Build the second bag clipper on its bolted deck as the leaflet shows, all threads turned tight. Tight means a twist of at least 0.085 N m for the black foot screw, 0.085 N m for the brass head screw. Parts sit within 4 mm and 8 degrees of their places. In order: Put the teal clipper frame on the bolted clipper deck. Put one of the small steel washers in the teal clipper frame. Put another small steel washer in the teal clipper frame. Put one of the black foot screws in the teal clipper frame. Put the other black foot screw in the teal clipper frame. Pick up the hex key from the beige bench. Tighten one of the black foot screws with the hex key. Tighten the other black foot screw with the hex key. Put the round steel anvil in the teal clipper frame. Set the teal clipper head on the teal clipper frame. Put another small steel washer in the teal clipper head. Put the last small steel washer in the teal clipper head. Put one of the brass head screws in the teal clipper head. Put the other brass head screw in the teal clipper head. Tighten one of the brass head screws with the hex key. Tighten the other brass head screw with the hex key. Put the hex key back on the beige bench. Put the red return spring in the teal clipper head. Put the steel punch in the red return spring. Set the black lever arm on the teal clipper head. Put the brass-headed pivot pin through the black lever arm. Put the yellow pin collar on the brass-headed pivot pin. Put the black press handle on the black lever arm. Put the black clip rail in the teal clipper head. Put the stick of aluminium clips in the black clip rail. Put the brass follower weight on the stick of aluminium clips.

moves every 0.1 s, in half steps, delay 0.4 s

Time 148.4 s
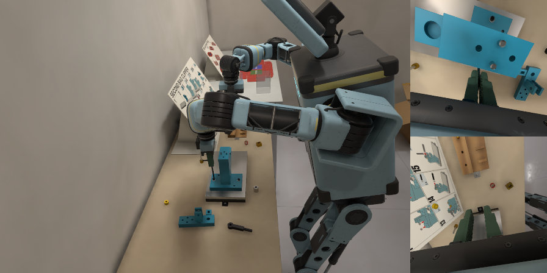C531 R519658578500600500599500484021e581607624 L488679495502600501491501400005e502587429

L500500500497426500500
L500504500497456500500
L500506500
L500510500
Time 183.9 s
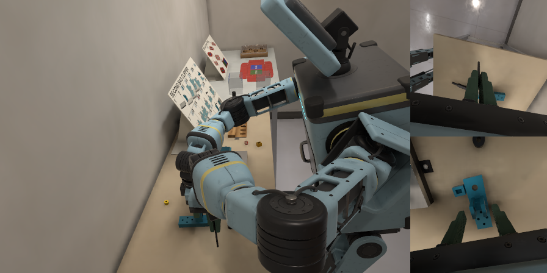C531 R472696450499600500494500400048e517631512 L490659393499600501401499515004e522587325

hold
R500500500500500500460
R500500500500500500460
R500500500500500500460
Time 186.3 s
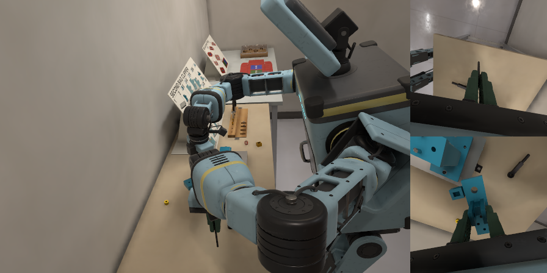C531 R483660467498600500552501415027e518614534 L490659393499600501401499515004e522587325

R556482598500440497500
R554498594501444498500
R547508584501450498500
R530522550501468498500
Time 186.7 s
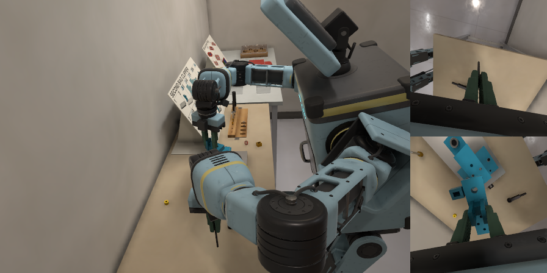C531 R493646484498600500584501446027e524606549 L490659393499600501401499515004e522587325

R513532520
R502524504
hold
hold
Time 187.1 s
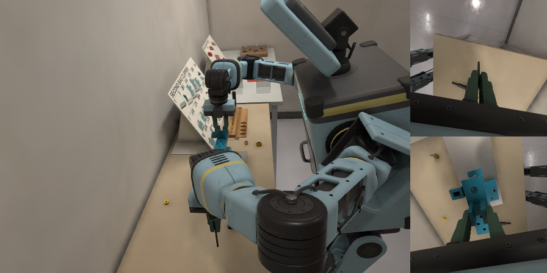C531 R502646501499600500598501479027e537607567 L490659394499600501401499515004e522587325

hold
hold
R501508498
R501516498497500500500
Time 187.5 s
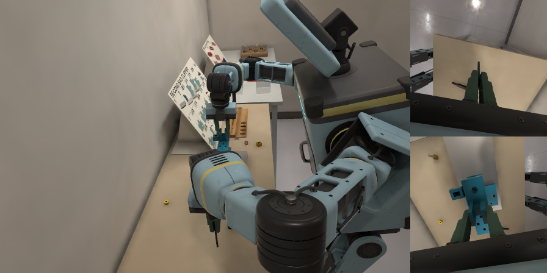C531 R504650503499600500599501484027e540610570 L490659393499600501401499515004e522587325

R501516498
R500510500
R500506500
hold
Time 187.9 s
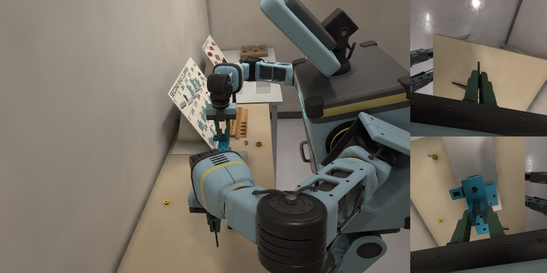C531 R504652503499600500599501484027e540610570 L490659393499600501401499515004e522587325

hold
hold
R500500500
R500504500
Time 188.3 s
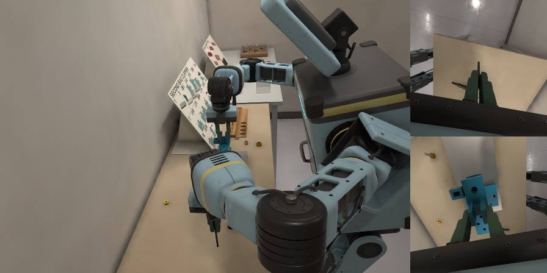C531 R504654503499600499599501484027e541612570 L490659394499600501401499515004e522587325

R500506500
R500506500
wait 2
R500502500500500500515
hold
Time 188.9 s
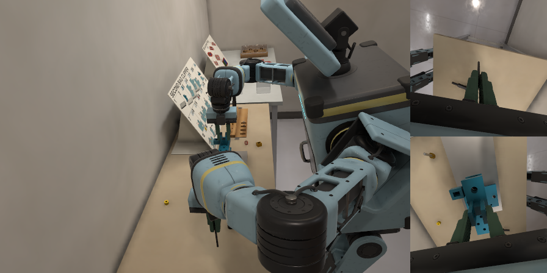C531 R504655503499600499599500484027e541612570 L490659393499600501401499515004e522587325

hold
hold
hold
hold
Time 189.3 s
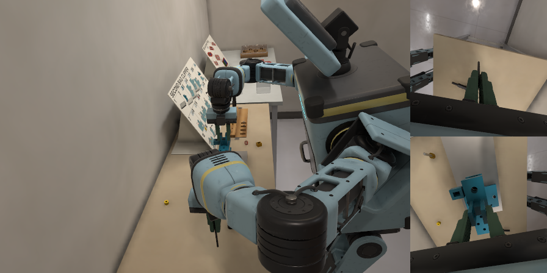C531 R504655503499600499599501484034e541613570 L490659393499600501401499515004e522587325

R500484500
R500468500
R502454501e497470500
R502452507500502500500
R508466529500512500500
R514488554500522500500
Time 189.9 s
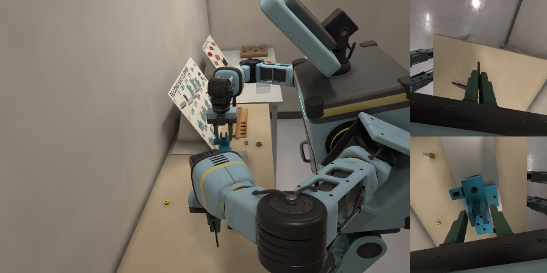C531 R504655503499600499599500484042e541612570 L490659393499600501401499515004e522587325

R522514577501530498500
R525534589501534498476
R527544593500536500500
R527544593500536500500
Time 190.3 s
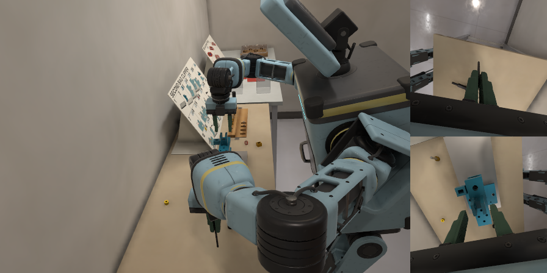C531 R504646504499600499598501483042e542607572 L490659393499600501401499515004e522587325

R527544593500536500500
R527544593500536500500
R526544595500538500500
R524542594501538498500
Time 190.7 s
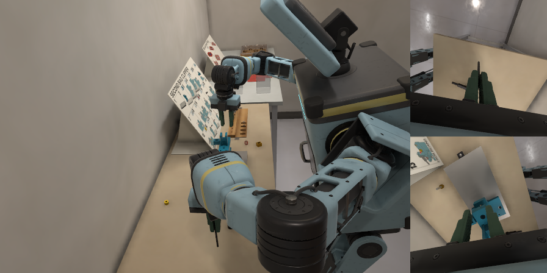C531 R509650521499600499592500460027e558610583 L490659394499600501401499515004e522587325

R527542593501536498500
R527544593502536501500
R526544595502536501500
R527542593500536500500
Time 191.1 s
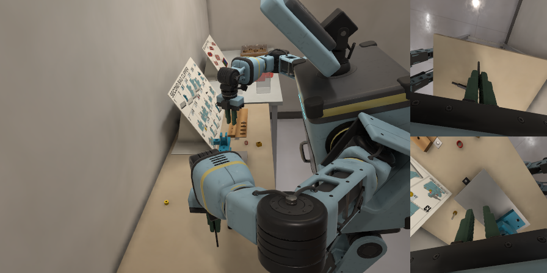C531 R515661544499600499575500434018e578611590 L490659393499600501401499515004e522587325

R527542593500536500500
R526544595502536501500
R524544594502536501500
R525544592500536500500
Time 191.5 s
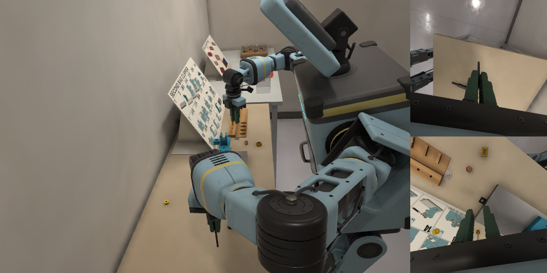C531 R521670564499600499554500416018e593610592 L490659393499600501401499515004e522587325

R527544593500536500500
R527542593502536501500
R525542592502538501500
R525544592501536498500
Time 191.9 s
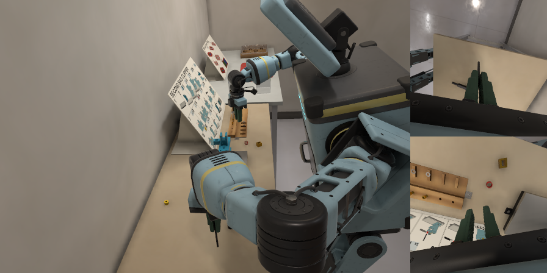C531 R525679582498600499533500406018e601608592 L490659393499600501401499515004e522587325

R522546580501532498500
R517546563502524501500
R509542537502514501500
R503538512
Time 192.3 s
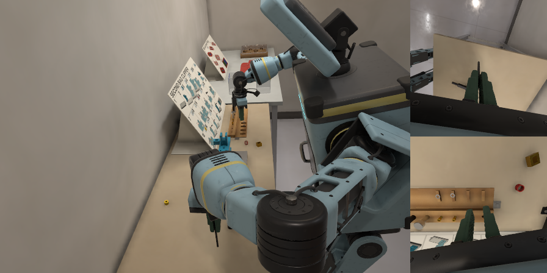C531 R531688603498600499506500400018e603608592 L490659393499600501401499515004e522587325

R500522500
R500508500
hold
hold
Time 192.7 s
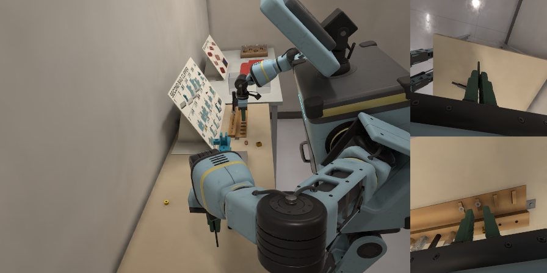C531 R535699619498600500483500401018e600612592 L490659394499600501401499515004e522587325

R498516499
R498532499
R501532498
R502520501
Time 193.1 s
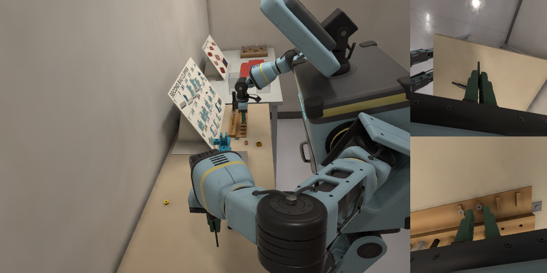C531 R535702619498600500483500401018e599613592 L490659393499600501401499515004e522587325

R500508500499500502500
hold
R500500500
R500500500500500500497
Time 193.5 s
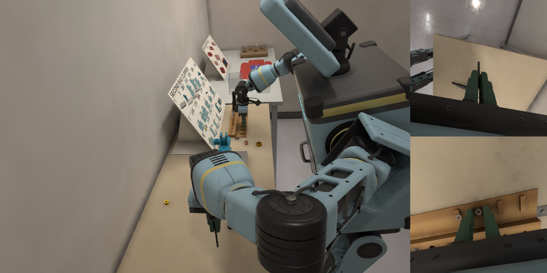C531 R535707619498600500483500401018e597615592 L490659394499600501401499515004e522587325

hold
R500500500500500500497
hold
R500500500500500500497
